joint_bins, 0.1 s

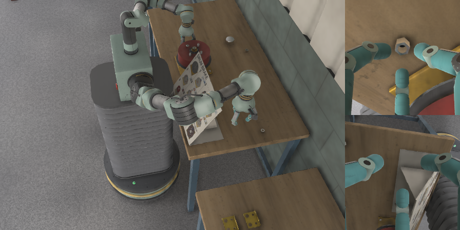R joints 153 54 -145 90 -94 112 5, 443 -428 324, 1 0 -100, -93 36 0, 50, tips 0 -33 147, 28 16 147, -28 17 146. L joints 82 75 -91 113 -126 99 -2, 401 412 47, 0 -1 -100, 98 -18 0, 32, tips 0 24 147, 21 -12 146, -20 -12 147. Torso joints 336. Base. Camera -30 -1243 1518, 12 59 -80, 98 -20 0

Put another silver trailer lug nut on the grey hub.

128 128 128 128 128 128 128 90 128 128 128 128 128 128 128 128 128 125 127 128 127 128 124 130 57 128 128 128 128 128 128 128 128 128 128 128 128 128
